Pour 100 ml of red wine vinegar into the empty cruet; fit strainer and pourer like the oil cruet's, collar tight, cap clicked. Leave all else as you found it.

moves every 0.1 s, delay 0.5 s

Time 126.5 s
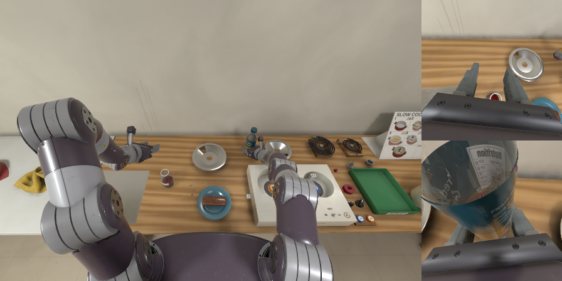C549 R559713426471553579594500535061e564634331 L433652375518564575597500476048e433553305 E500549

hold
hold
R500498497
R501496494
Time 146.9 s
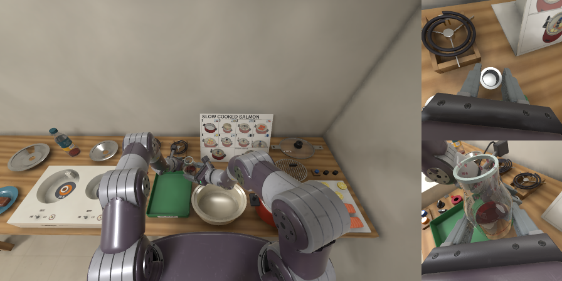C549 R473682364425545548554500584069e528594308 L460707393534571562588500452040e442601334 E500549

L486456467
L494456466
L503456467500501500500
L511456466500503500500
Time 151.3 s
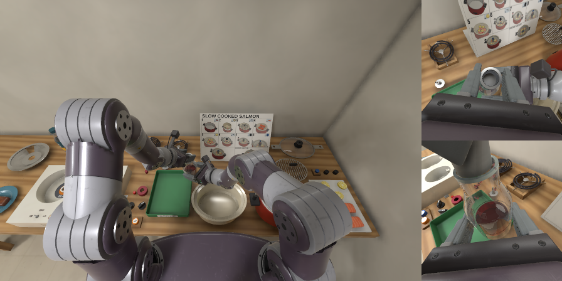C549 R473681364425545548554500584069e528593308 L476654363542571557581500441040e452550303 E500549

L501505498
L500504499
R501498499500500500500 L501499499
hold
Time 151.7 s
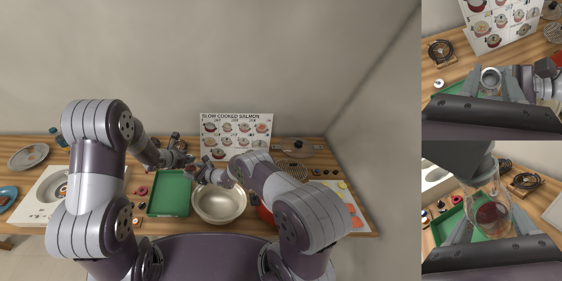C549 R473681364425545548554500584069e528593308 L476656364542571557581500441040e452551304 E500549

R501498498
hold
hold
hold
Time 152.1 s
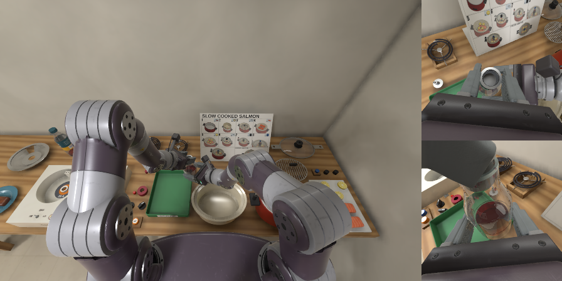C549 R473682364425546548554500584069e528593308 L476658364542571557581500441040e452552305 E500549

L500499499500500500516
hold
hold
hold
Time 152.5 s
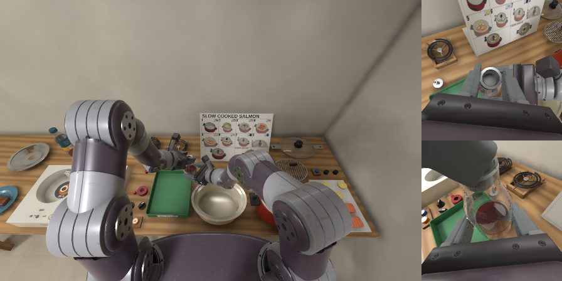C549 R473681364425545548554500584069e528593308 L477657363542571557581500441040e452552305 E500549

hold
L501495498
L501489498
L496483501500498500500
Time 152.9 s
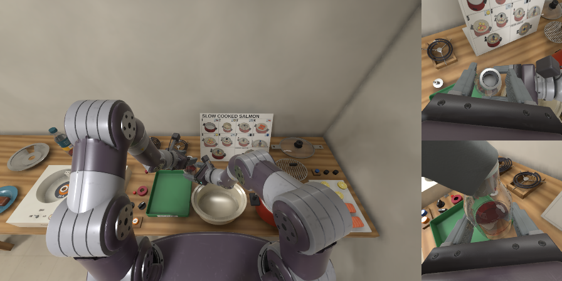C549 R473681364425545548554500584069e528593308 L476657364542571557581500441056e452552305 E500549

L489479504500496500500
L477484510500493500500
L465494517500489500500
L456507522500486500500
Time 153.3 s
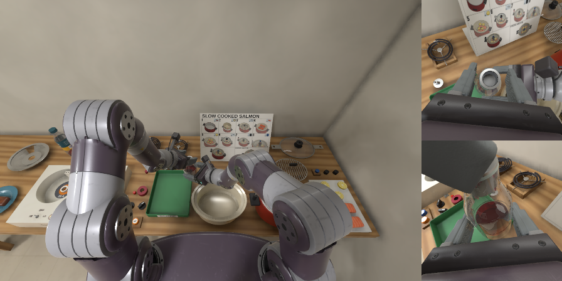C549 R473682364425545548554500584069e528593308 L477656363542571557581500441056e452551303 E500549

R500499500 L452516523500485500500
L453525522501485500500
L456531520501486501500
L461537517500488501500
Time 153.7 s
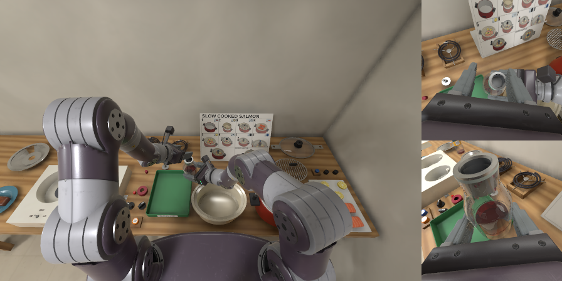C549 R473681364425545548554500584069e528593309 L467650368536571561586500449056e449548301 E500549

L467542514500490501500
L472547512501491501500
L476551510501492501500
L482551507500493500500
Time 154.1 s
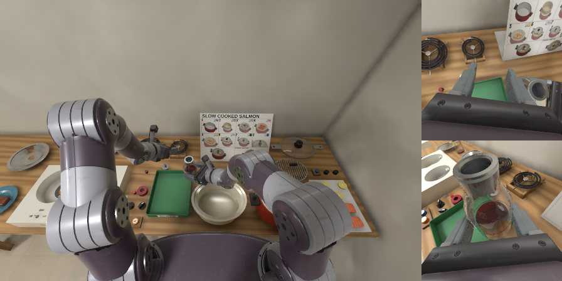C549 R473682364425546548554500584069e528593308 L448660378523571567595499468056e441556309 E500549

L486551504500494500500
L491543502501496501500
L495530500501497501500
L498516499
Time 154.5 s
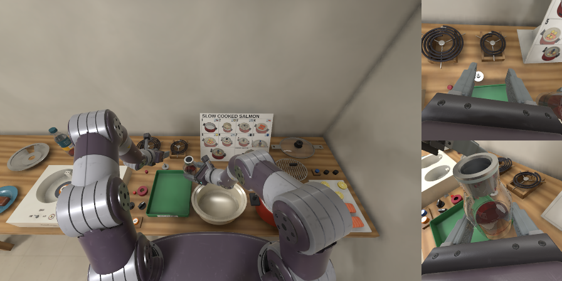C549 R473682364425546548554500584069e528593308 L436679384515571569598499480056e434573320 E500549

L500506499
hold
L502499499
hold
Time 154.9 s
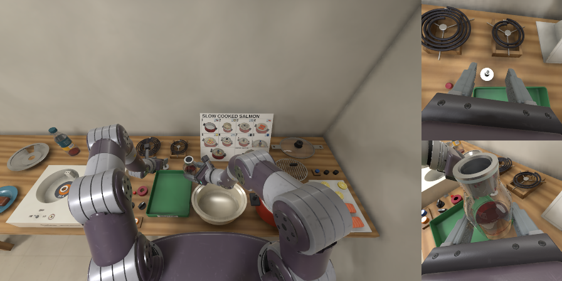C549 R473682364425546548554500584069e528593308 L431697385511571570599499486056e431590326 E500549

L502503501
L502509504
L502518508
L503525512500500501500
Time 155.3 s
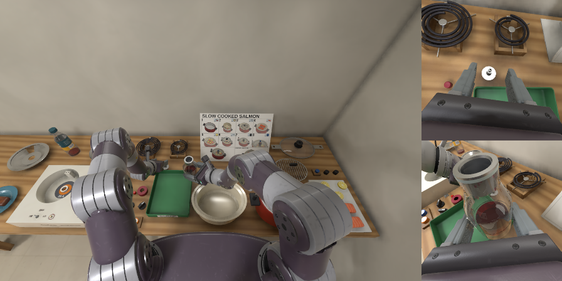C549 R473682364425545548554500584069e528593308 L431699386510571570599499486056e430592326 E500549

L503527511
L502525508
L502519505
L502512503
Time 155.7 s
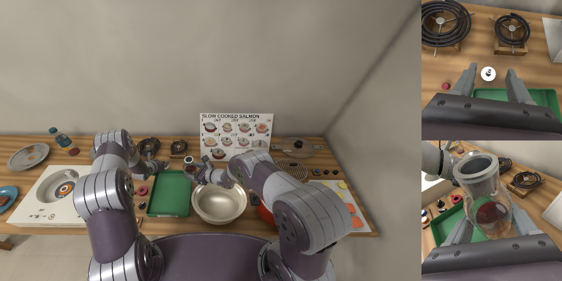C549 R473682364425545548554500584069e528593308 L431704388510571570599499486056e431596328 E500549

L501505501
hold
hold
hold
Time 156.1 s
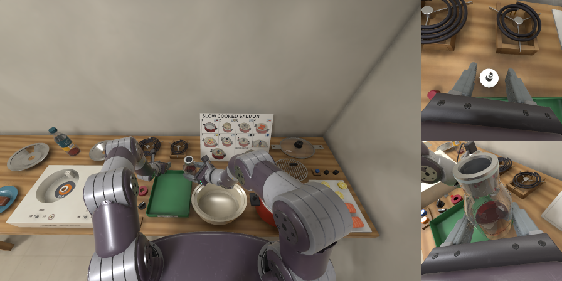C549 R473682364425546548554500584069e528593308 L432715392510571570599500486056e432607330 E500549

hold
hold
hold
hold
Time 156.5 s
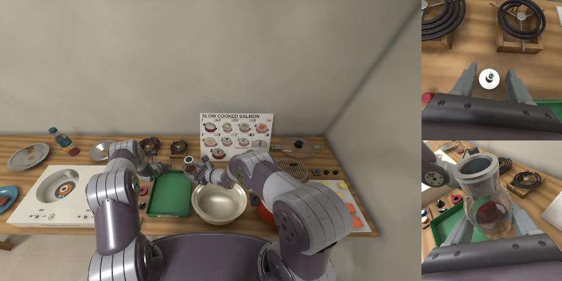C549 R473682364425545548554500584069e528593308 L432716393510571570599500486056e432609331 E500549

L500499499500500500460
L500499499500500500460
L501499499500500500460
L501498499500500500487
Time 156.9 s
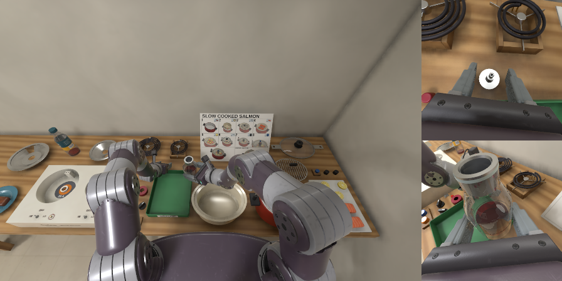C549 R473682364425545548554500584069e528593308 L432716393509571570599500486056e432609331 E500549

hold
hold
L501499499
hold
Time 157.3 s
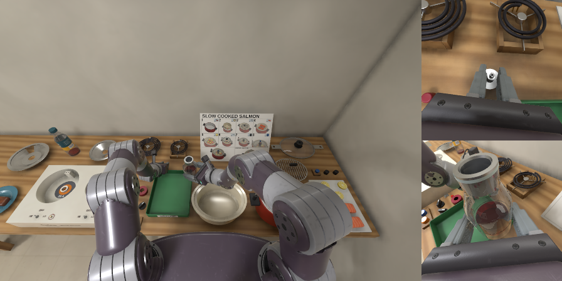C549 R473682364425545548554500584069e528593308 L432716393510571570599500486015e432609331 E500549

hold
hold
L501498499
L501494499
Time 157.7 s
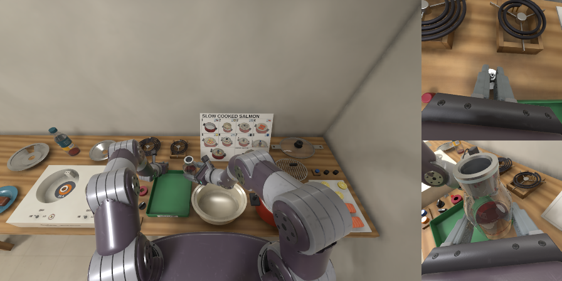C549 R473682364425545548554500584069e528593308 L432716393510571570599500486014e432609331 E500549

L501488498
L502480497500501500500
L505473494500502500500
L510467488500503500500
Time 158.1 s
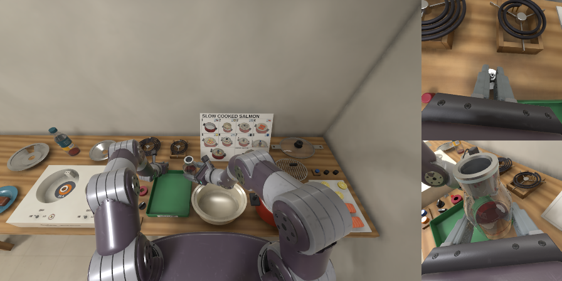C549 R473682364425545548554500584069e528593308 L432716393510571570599500486014e432609331 E500549

L516463482500505500500
L520461476500507500500
L523461472500508500500
L525460471500509500500
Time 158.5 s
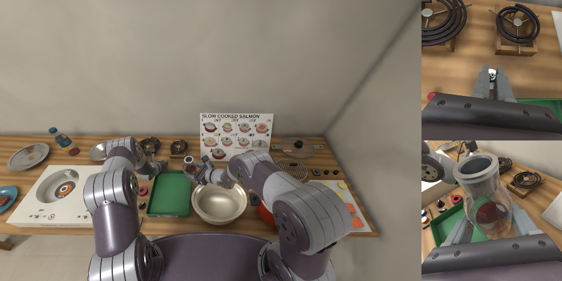C549 R473682364425545548554500584069e528593308 L433709391510571570599500485014e432602330 E500549

L525461472500510500500
L525460471500510500500
L524460471500510499500
L524460471500510499500
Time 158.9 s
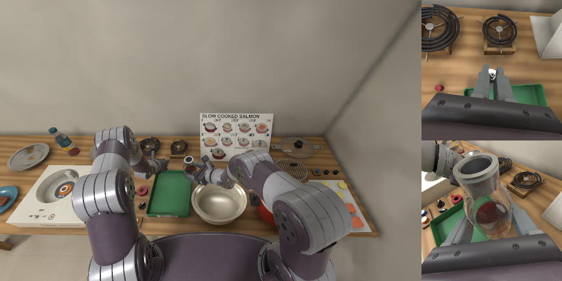C549 R473682364425545548554500584069e528593308 L440693382516571569597501477014e435585324 E500549

L524460471500511500500
L525459470499511500500
L525460470499511499500
L524461472500512499500
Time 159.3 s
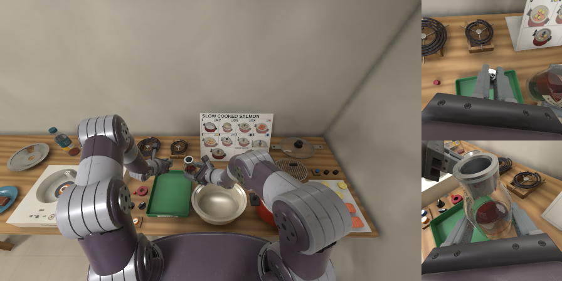C549 R473682364425545548554500584069e528593308 L450676370525571566593501464014e439568315 E500549

L522465475500511499500
L517474480500508500500
L511483486500506500500
L506491494
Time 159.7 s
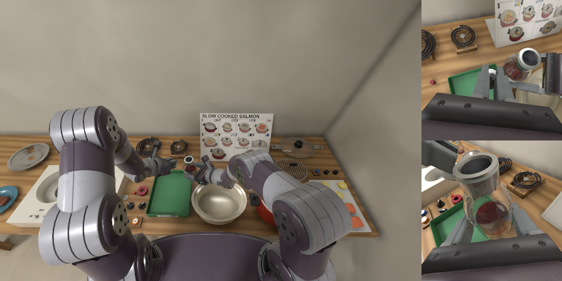C549 R473682364425545548554500584069e528593308 L459660358534571561587501451014e444553302 E500549

hold
hold
hold
L504499503
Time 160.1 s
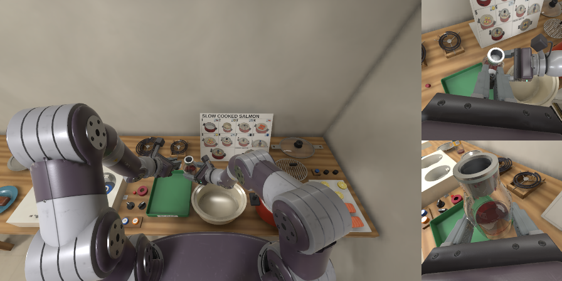C549 R473682365425545548554500584069e528593309 L466649350541571557581501441014e447544291 E500549

L509500509
L516502518
L520503524
L520504524
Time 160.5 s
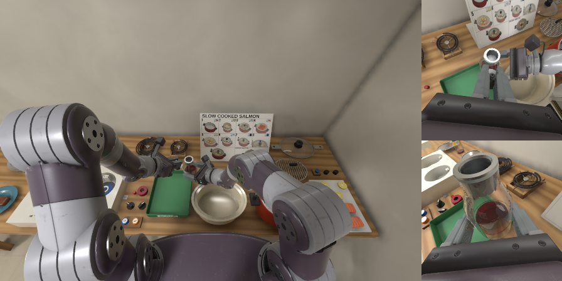C549 R473682364425545548554500584069e528593308 L466648350542571557580500440014e447544290 E500549

L517505520
L510505511
L504504503
L501502500
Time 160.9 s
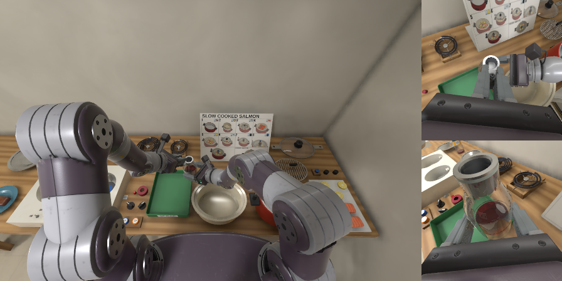C549 R473682365425545548554500584069e528593309 L472649358542571556580500440014e450546295 E500549

hold
hold
hold
L501500498
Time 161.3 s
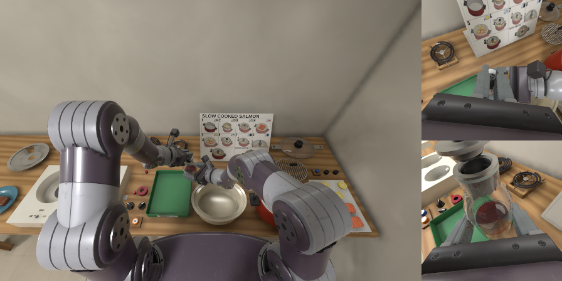C549 R473682364425545548554500584069e528593308 L476652363542571557580500440014e452549299 E500549

L501502498
L500504497
L500505497
L500504498
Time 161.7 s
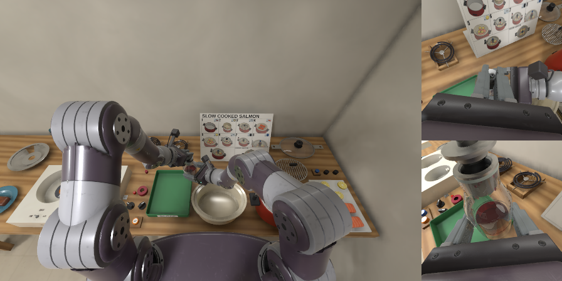C549 R473682364425545548554500584069e528593308 L477652364542571557580500440014e452549300 E500549

L500504498
L500504498
L500504498
L500504499
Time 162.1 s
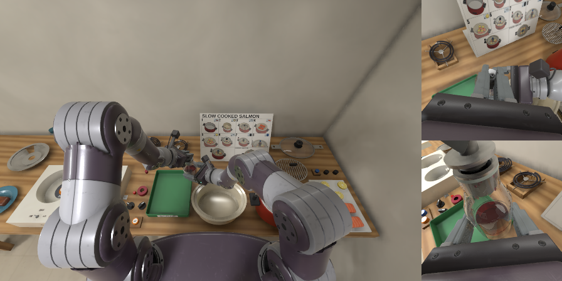C549 R473682364425545548554500584069e528593308 L476654363542571557580500440014e452550301 E500549

R501498499 L501498499
hold
R501498498 L501498498
hold
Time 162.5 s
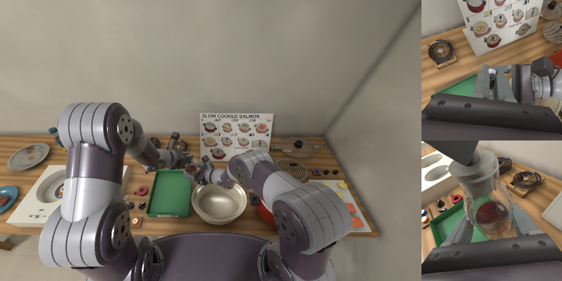C549 R473682364425546548554500584069e528593308 L476656363542571557580500440014e452551302 E500549

hold
hold
L500499499500500500540
L501499499500500500540
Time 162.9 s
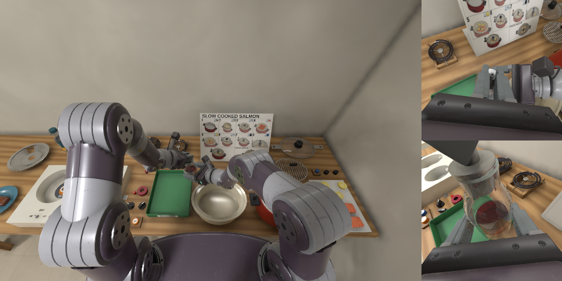C549 R473682364425545548554500584069e528593308 L476656363542571557580501440014e452551302 E500549

L501499499500500500535
hold
hold
hold
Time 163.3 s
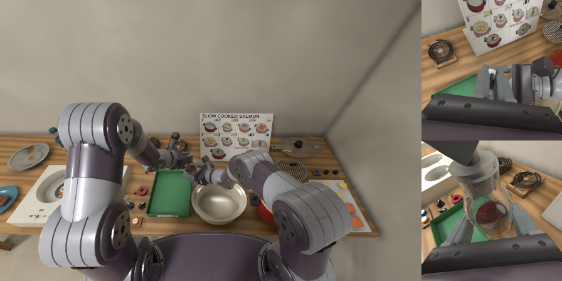C549 R473682364425545548554500584069e528593308 L476656363542571557580500440032e452551302 E500549

hold
hold
L500497499
L500492498
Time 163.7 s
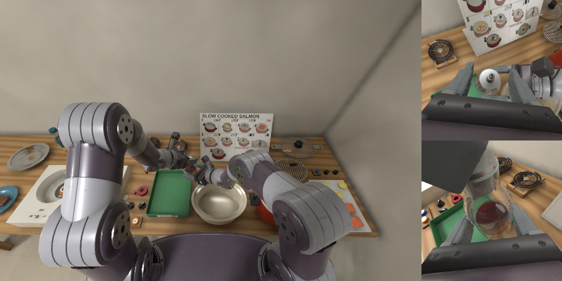C549 R473682364425545548554500584069e528593308 L476656363542571557580500440067e452551302 E500549

L500486498
L498481498499501501500
L493484497496503503500
L483498495492506506500
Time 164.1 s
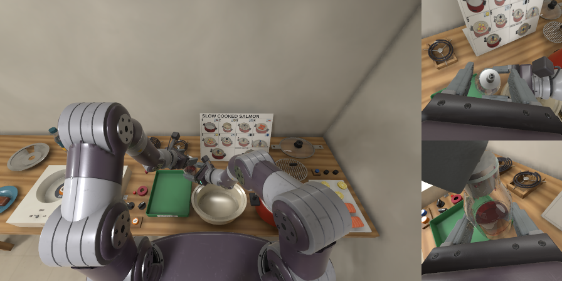C549 R473682364425545548554500584069e528593308 L476655363542571557580500440067e452551302 E500549

L473515493488508508500
L465528492485510510500
L462535490485512510500
L461537489486512509500
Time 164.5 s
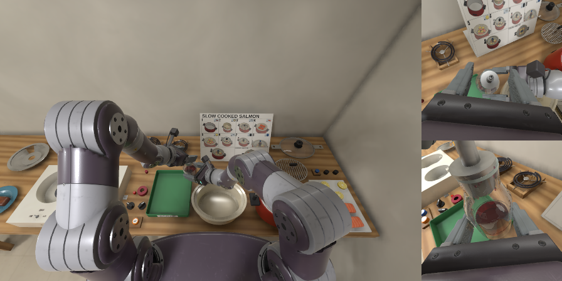C549 R473682364425545548554500584069e528593308 L475649363541573554579500439067e451546298 E500549

L461538488487512508500
L461537489489512507500
L462536490491511507500
L462536491494511507500
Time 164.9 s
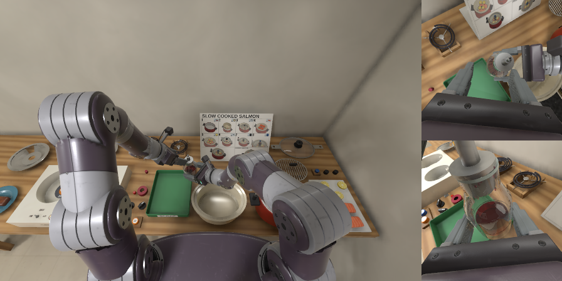C549 R473682364425545548554500584069e528593308 L462659360538587533570497428067e445549306 E500549

L462536492496511508500
L461536492497511509500
L461535493499510510500
L460536493500511512500
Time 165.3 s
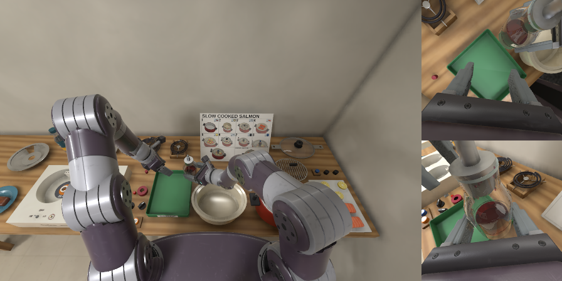C549 R473682364425545548554500584069e528593308 L445675356533594512557490419067e435560317 E500549

L461535493500511513500
L463533494500511514500
L467529495500509513500
L477521496500507510500
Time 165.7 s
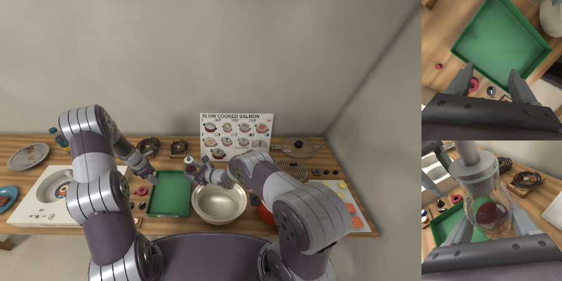C549 R473682364425546548554500584069e528593308 L428690353523597503545492411067e426572323 E500549

L486512496499505506500
L495504497
hold
L501499499501500501500
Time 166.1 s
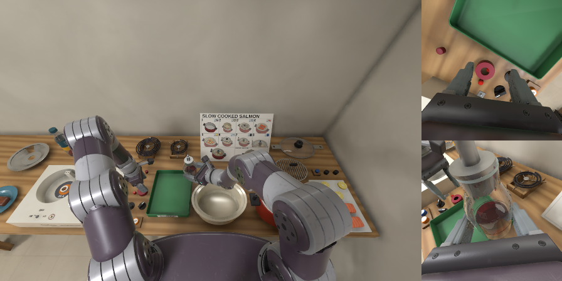C549 R473682364425546548554500584069e528593308 L412704351506600501532499405067e420583326 E500549

hold
hold
L500504500
L500510500
